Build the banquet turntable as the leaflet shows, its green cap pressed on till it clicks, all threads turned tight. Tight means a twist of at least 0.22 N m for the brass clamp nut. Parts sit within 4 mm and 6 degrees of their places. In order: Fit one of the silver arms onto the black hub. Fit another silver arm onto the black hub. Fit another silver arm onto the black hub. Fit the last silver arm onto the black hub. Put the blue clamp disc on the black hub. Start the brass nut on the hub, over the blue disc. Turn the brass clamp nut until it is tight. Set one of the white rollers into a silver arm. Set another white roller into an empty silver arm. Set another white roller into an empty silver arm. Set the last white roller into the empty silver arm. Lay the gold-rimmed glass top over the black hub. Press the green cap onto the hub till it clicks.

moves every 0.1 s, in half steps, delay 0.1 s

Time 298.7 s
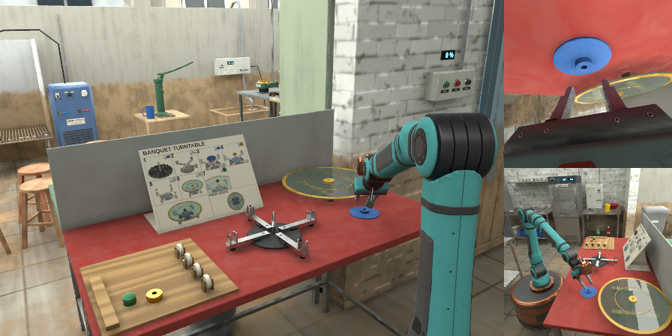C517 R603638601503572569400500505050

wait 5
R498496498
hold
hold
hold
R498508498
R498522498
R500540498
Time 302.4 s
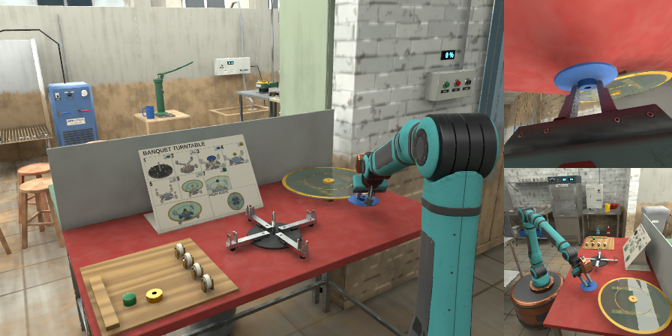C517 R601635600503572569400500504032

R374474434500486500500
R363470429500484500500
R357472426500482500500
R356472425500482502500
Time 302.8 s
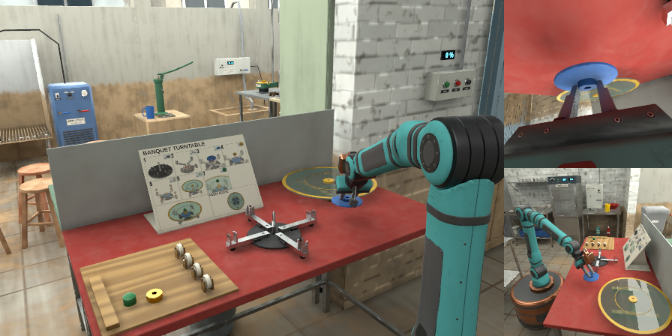C517 R581631590498572570400500497032

R356472423498482502500
R356470423498482502500
R357472424500482500500
R357470426500482502500
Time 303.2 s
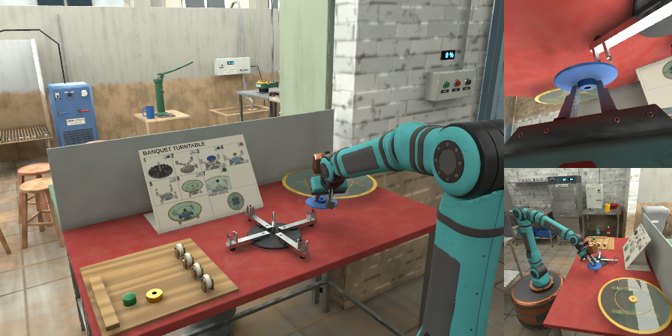C517 R557627577491572569401500487032

R356472426500484502500
R359472427500484502500
R371480432500484500500
R391490441500486502500
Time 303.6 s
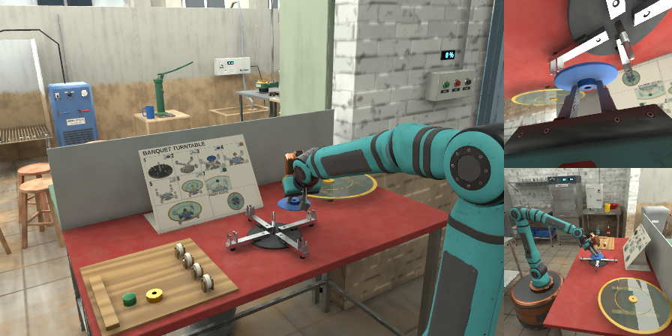C517 R532622564485572568403500477032

R428504460499490502500
R462512479
R490512493
hold
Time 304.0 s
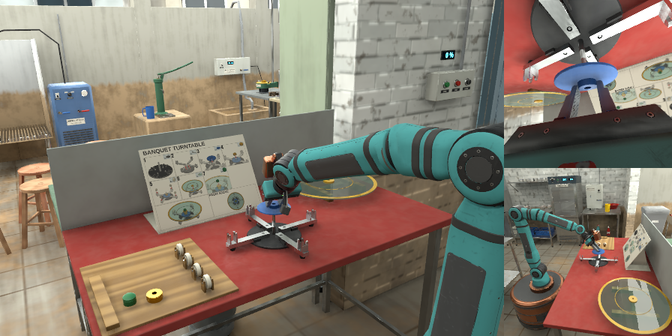C517 R517622557480572567404500471032

hold
hold
R501496498
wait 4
R502496499
hold
hold
R502498499
hold
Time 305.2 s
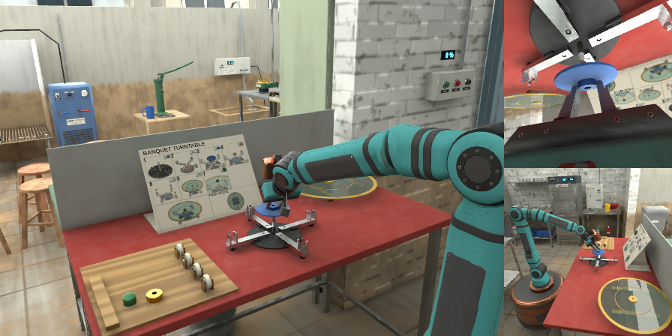C517 R517623557480572566404500471032

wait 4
R501502498
R503508497
R503514497
R503518497
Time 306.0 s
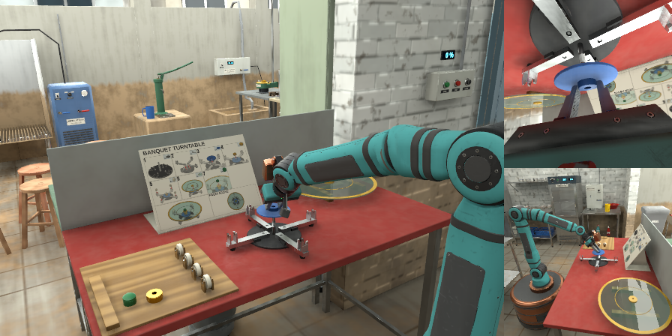C517 R517625557480572566404500471032

R501528498
R501538498
R501542498
R501540498
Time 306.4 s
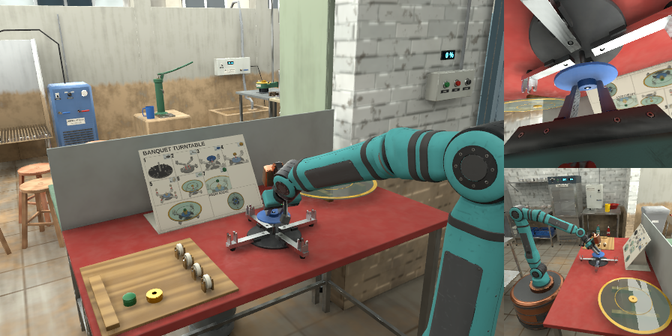C517 R517630557480572567404500471032

R501542498
R501544498
R501540498
R502532499
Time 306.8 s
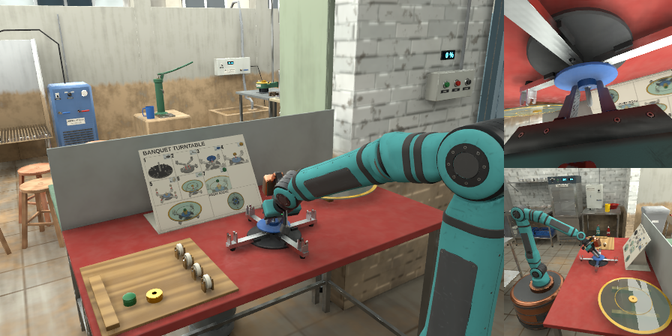C517 R517638557480572567404500471032

R501518498
hold
hold
hold
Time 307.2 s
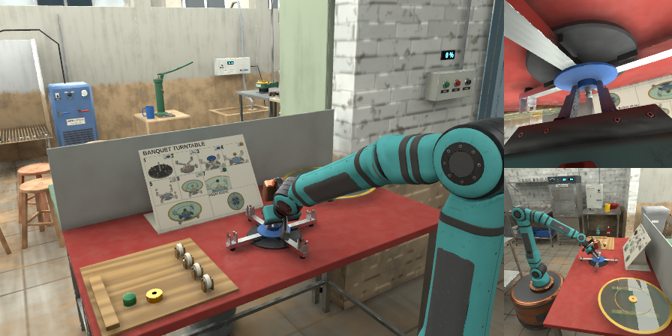C517 R517642556480572567404500471032

R501498498500500500516
hold
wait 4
R501494498
R503480499
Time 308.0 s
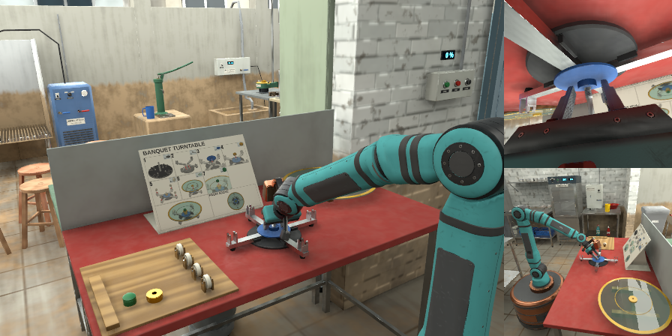C517 R517642556480572567404500471048

R503460499
R501432498
R494410492498496499500
R468410467493482496500
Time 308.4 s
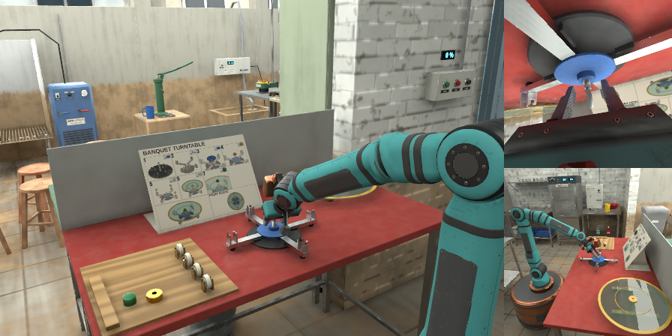C517 R517636556480572567404500471048

R438422437485462493508
R409444408480446489500
R394462390476434486500
R386476381475430483500
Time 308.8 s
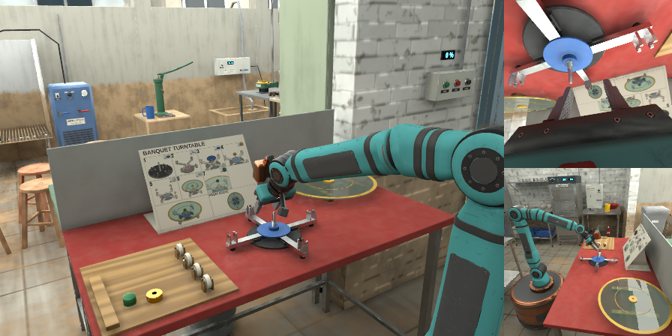C517 R509622548472577557411501455056

R387482377474428481500
R387486375478428480500
R389490377480426477500
R391496377483426475500
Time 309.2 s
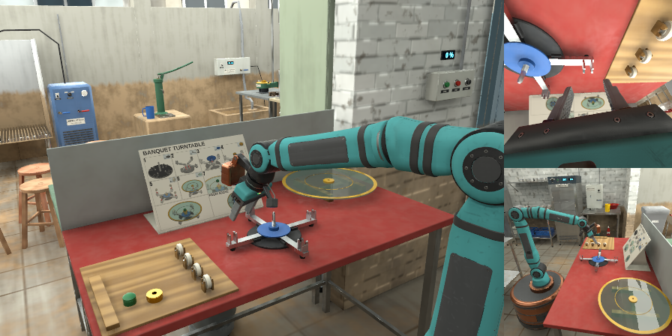C517 R489619527463587531437501422056

R393502379485426472500
R395512380488428470500
R397520382493428468500
R399530384497428470500
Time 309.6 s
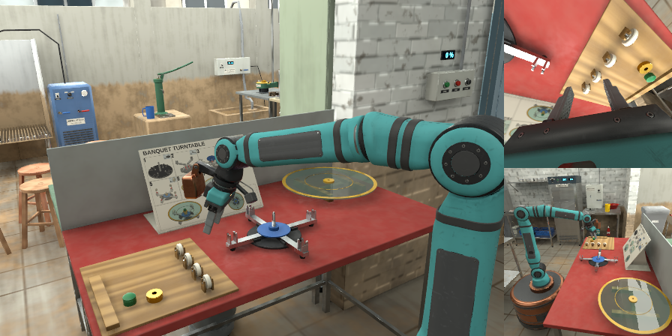C517 R470619506469595508477501403056

R400536387498430470500
R401544389502430470500
R406550395505432472500
R417554408507440477500
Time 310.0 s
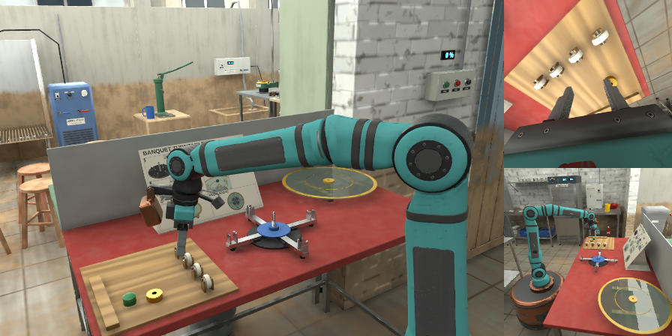C517 R452624487486599498520501402056

R433554426506452481500
R458546454505470487500
R480532477
R495514493
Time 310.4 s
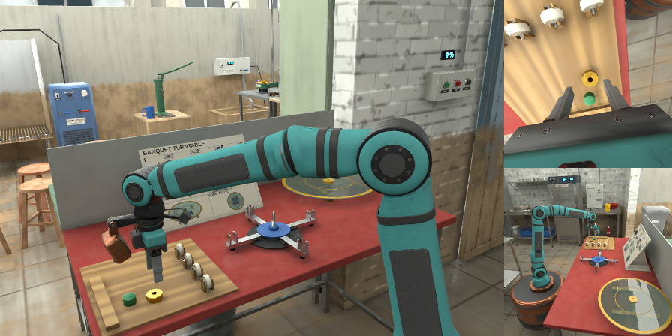C517 R439634473500600500549500413056

hold
hold
hold
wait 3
R503510499
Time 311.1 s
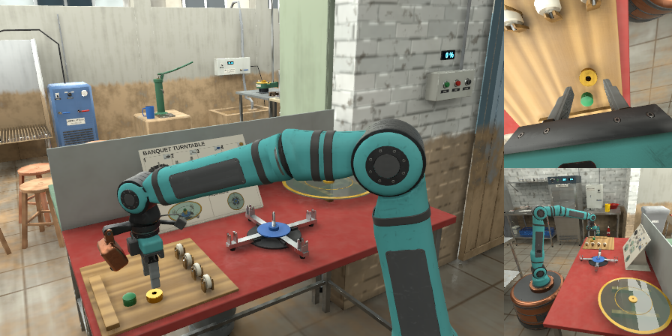C517 R438636472500600500551500414056

R505526499
R505548499
R505558499
R503554499
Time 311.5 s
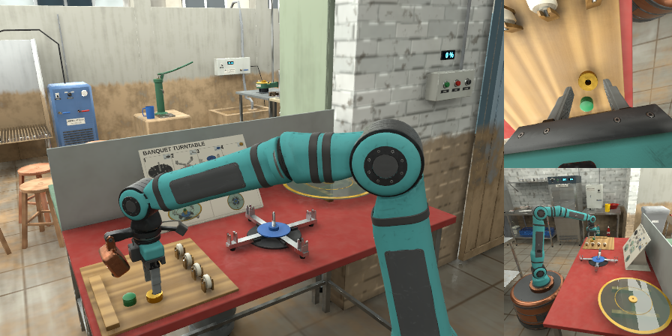C517 R439642472500600500550500414056

R503538499
R503518499
hold
hold
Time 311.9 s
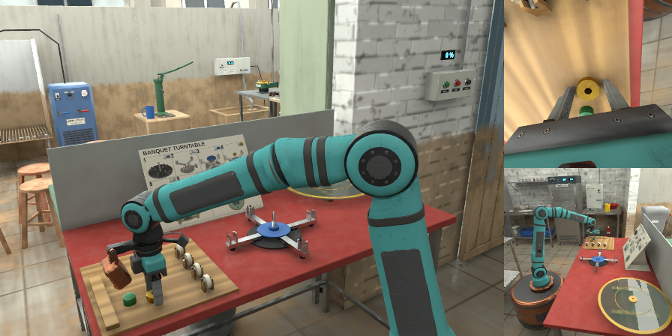C517 R439648472500600500550500414056

R501498498500498500477
hold
hold
hold
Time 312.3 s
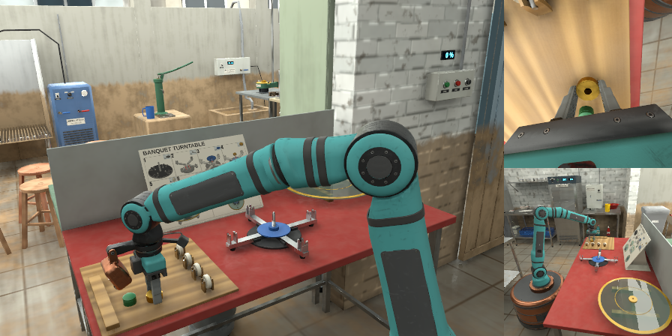C517 R439649472500600500551500414039

R503496499
R503486499500500500493
R503472499500500500504
R501452498
R501438498
R501438498
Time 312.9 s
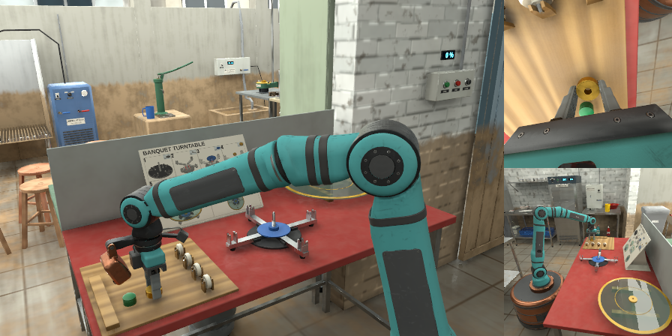C517 R439644472501600500551500414039

R503448499
R503468499
hold
hold
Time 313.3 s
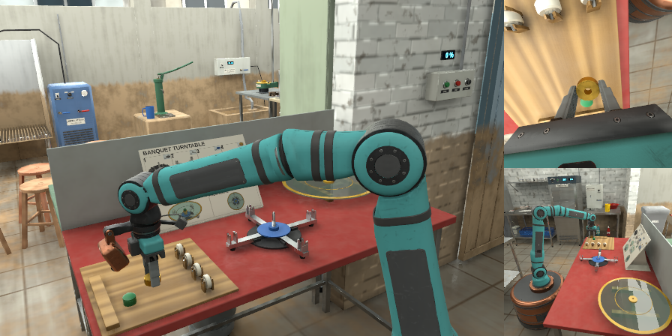C517 R439636472501600500551500414039

hold
R513494510
R525492524
R551486551499498502500
R572484574500496500500
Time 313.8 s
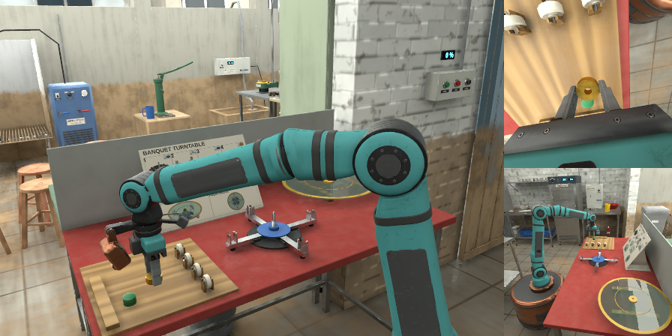C517 R440636474501600500551500414039

R591480592
R600480601503496499500
R604478605502496501500
R606480606500494500500
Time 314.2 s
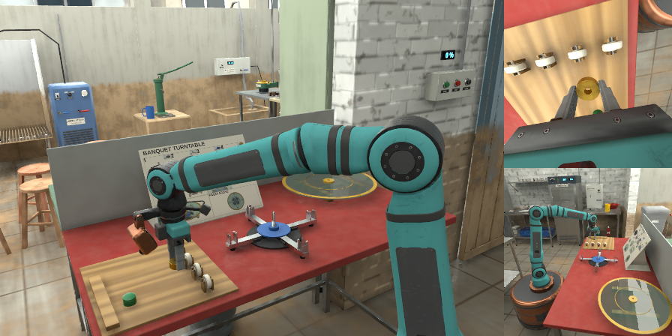C517 R454633488500600500553500415039

R605478607501494498500
R604478608501494498500
R605478606503494499500
R607478606501494498500
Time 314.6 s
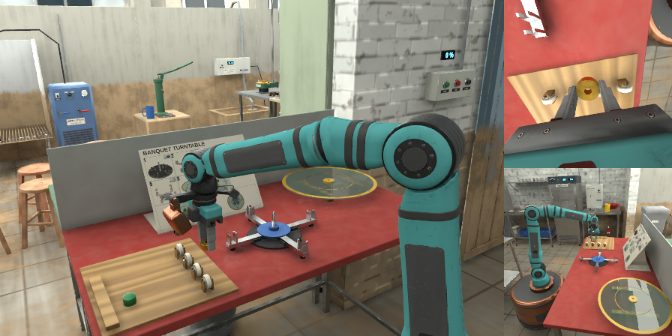C517 R472630507500600500556500417039

R606478607
R605480608501496498500
R604480609503494500500
R606480609503494500500
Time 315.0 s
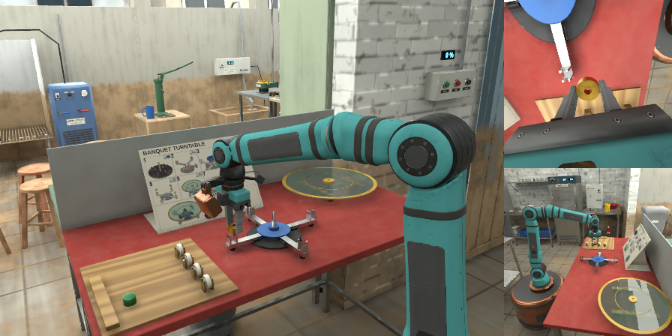C517 R490627526500600500559500419039

R606478608501494498500
R603482606501496498500
R592490594501496498500
R577500577501496498500
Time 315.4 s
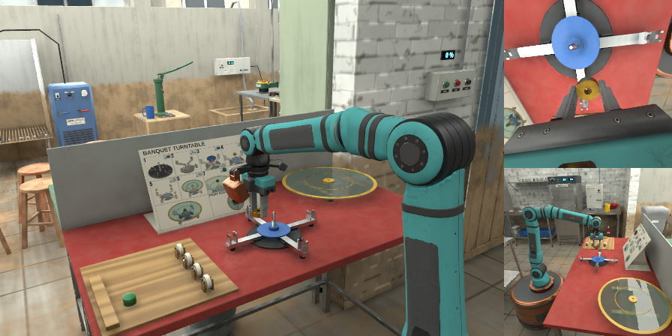C517 R508624545500600500561500421039

R548510548
R524512524
hold
hold
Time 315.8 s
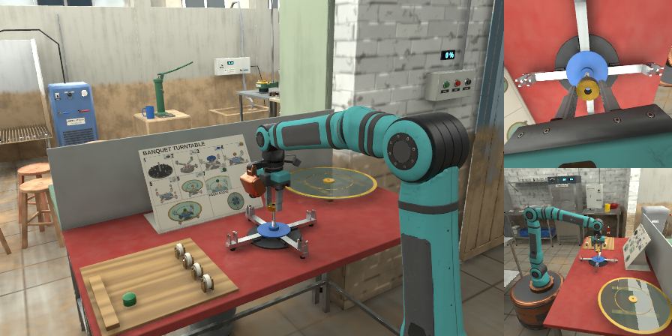C517 R518626555500600500563500422039

R501498498
hold
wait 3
R500502500
R500506500501500498500
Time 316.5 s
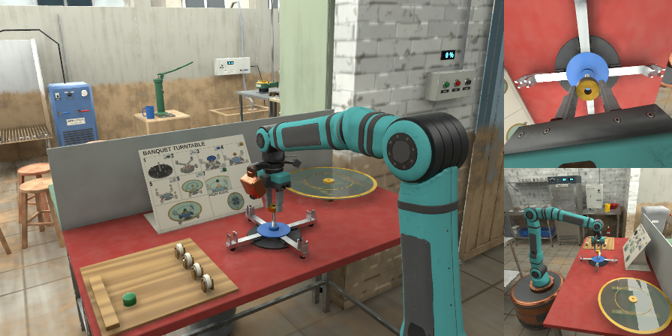C517 R518626555501600500563500422039

R500512500
R501516498
R501524498
R501532498
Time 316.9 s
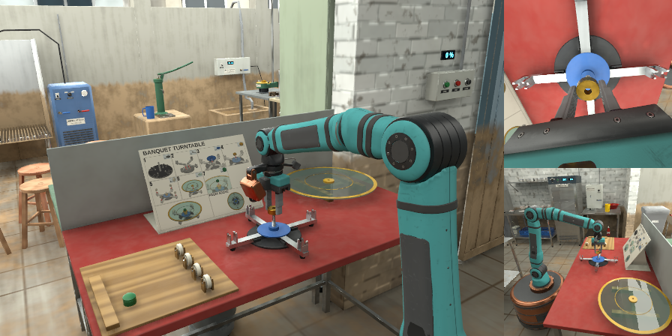C517 R518629555501600501563500422039

R501540498
R501542498
R501536498
R501524498
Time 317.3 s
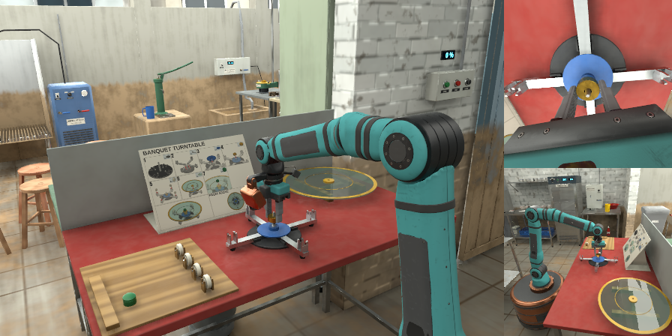C517 R518636555501600501563500422039

R501510498
hold
hold
R501498498500544500500
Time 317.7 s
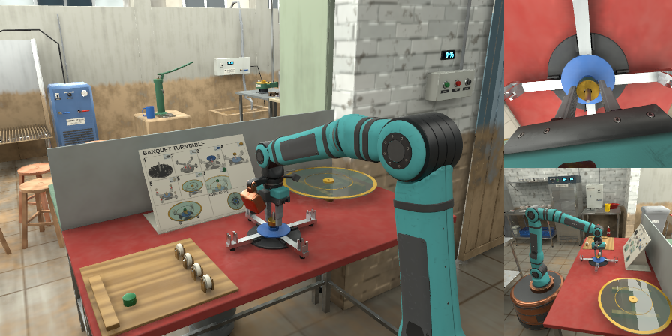C517 R518639555501600501563500422039

R501498498500588500500
R502500497500624500500
R502500496502634501500
R502500499500638500500
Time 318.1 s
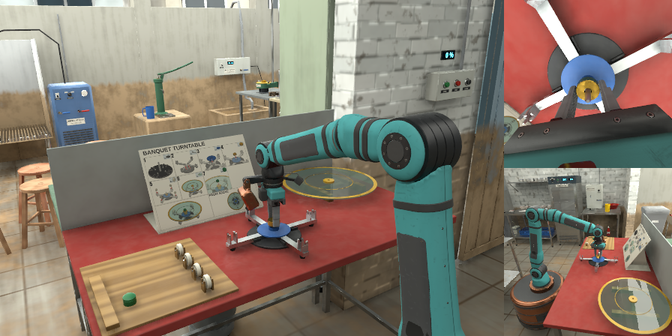C517 R518639555502600500516500401039

R502500498500638500500
R502500498500638500500
R501500497500638500500
R502500496500640500500
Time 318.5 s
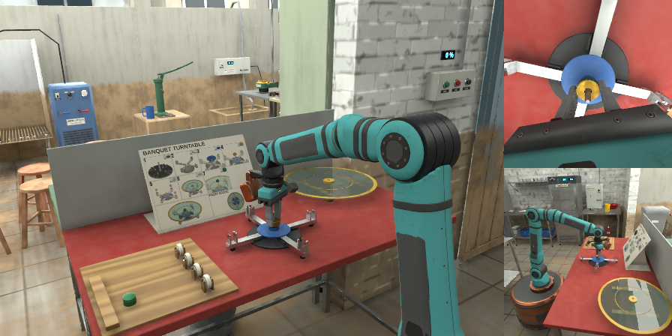C517 R518639555501600499438500422039

R503500497500640500500
R502500497500638500500
R501500496500638500500
R500500498500638500500
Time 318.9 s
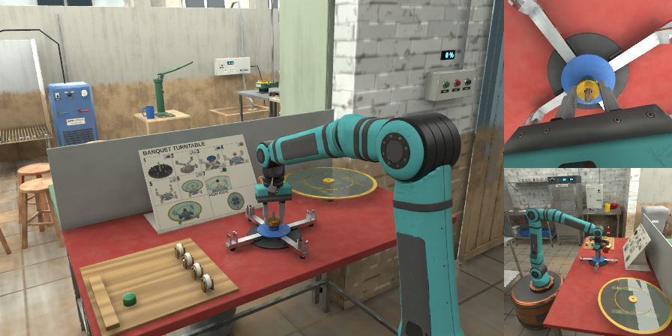C517 R518639555500600498400500495039

R502500498500638500500
R501500498500636500500
R501498497500634500500
R502500499500634500500
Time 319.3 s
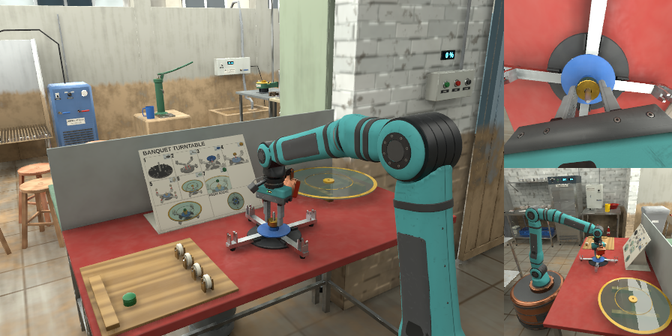C517 R518639555499600499429500570039

R501500498500632500500
R501500498500632500500
R501500498500632500500
R502500498500632500500
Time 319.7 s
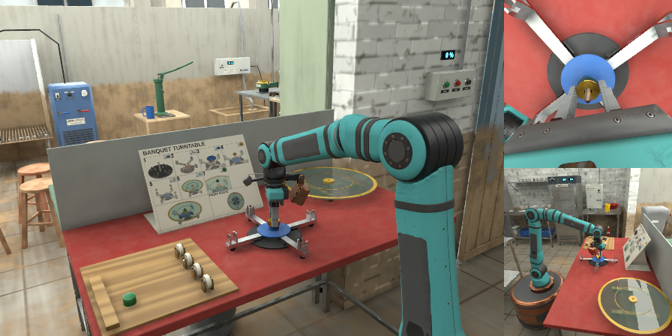C517 R518639555499600500501500600039

R502500498500632500500
R501500497500608500500
R501498497500566500500
hold
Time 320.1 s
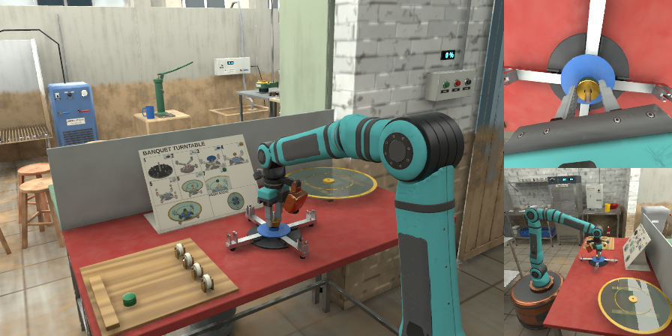C517 R518639555499600501568500574039

hold
R501498499
hold
R501500499500500500510
R501500499500500500508
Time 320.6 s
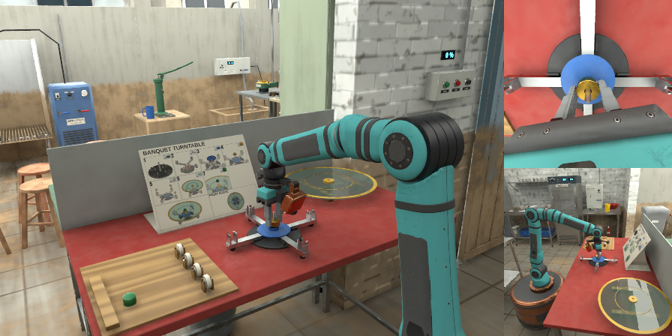C517 R518639555499600501572500569039

hold
hold
R501496499500476500500
R501496499499432499500
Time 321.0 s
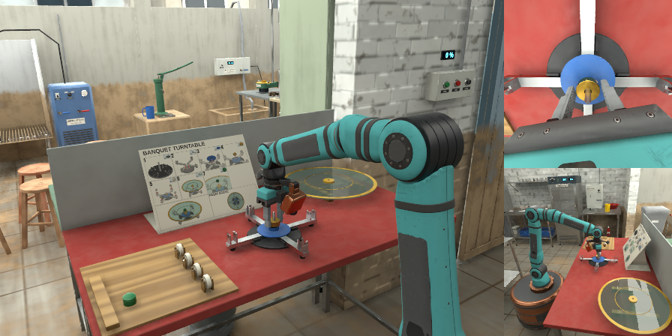C517 R518639555499600501572500570047

R501498499500392497500
R502498499500372497500
R501498497499366498500
R501496498500364500500
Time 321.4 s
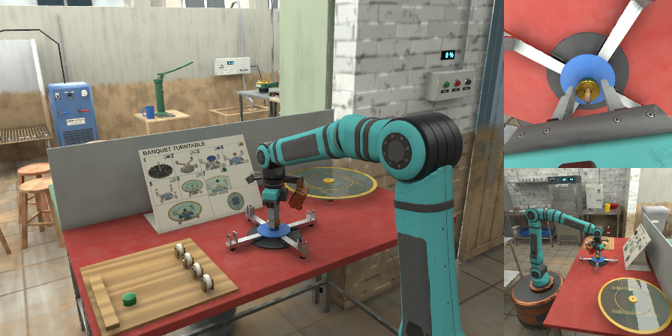C517 R518639555500600500518500598047

R502498498500364500500
R502498498500366500500
R501498498500366500500
R501498498500366500500
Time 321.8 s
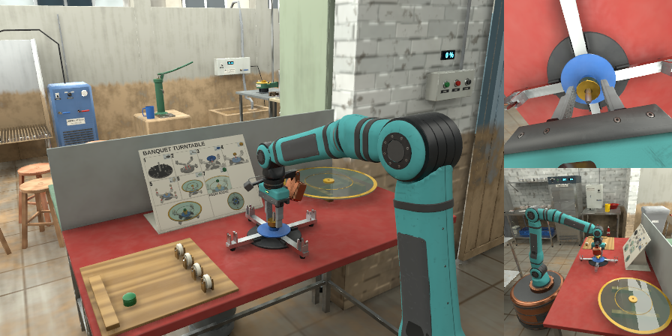C517 R518639555500600500440500580047

R501496499501366501500
R502496499501366502500
R502496499501364502500
R502498498500364500500
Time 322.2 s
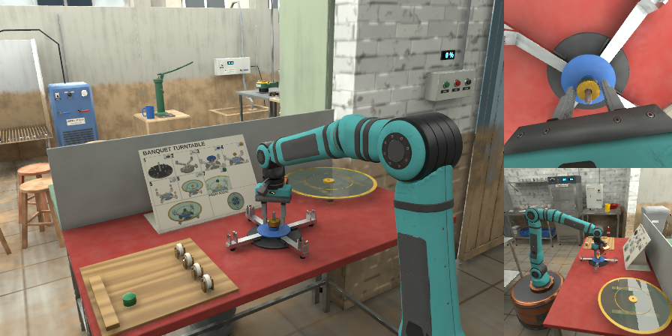C517 R518639555500600500401500511047

R502498498500366500500
R500498498500366500500
R501498498500366500500
R501498498500366500500
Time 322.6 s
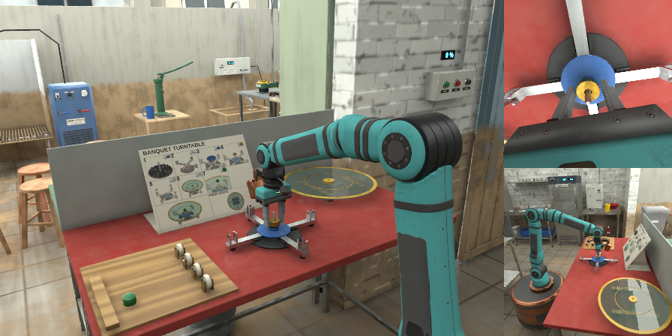C517 R518639555500600500424500435047

R501498499500366500500
R502498499500366500500
R502498499500364500500
R502498500500364500500
